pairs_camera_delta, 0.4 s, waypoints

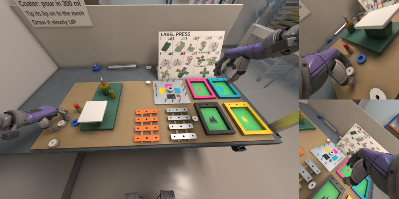R 285 -88 384, 0 65 76, -30 -73 62, 39, tips 15 20 124, 24 74 125, 6 73 125, -10 40 66. L -424 114 476, 1 64 77, -27 74 -62, 37, tips 15 -21 124, 24 -73 126, 6 -73 125, -10 -41 61. Base. Head -3 50. Camera 464, 0 -65 -76

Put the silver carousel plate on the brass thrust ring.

R: position x=+0 y=+0 z=+0 rotation rx=+0.0 ry=+0.4 rz=+0.2 grip=+1 thumb thumb_x=+0 thumb_y=+0 thumb_z=+0 index index_x=+0 index_y=-1 index_z=+0 middle middle_x=+0 middle_y=+0 middle_z=+0 ring ring_x=+0 ring_y=+0 ring_z=+0 | L: position x=+0 y=-16 z=-19 rotation rx=-0.4 ry=-0.4 rz=+0.4 grip=+4 thumb thumb_x=+0 thumb_y=+3 thumb_z=+0 index index_x=+0 index_y=-2 index_z=+0 middle middle_x=+0 middle_y=-3 middle_z=+0 ring ring_x=+0 ring_y=+1 ring_z=+5 | base forward=-1 left=+0 turn_left=+0.0 | head pan=-1.0 tilt=-0.1
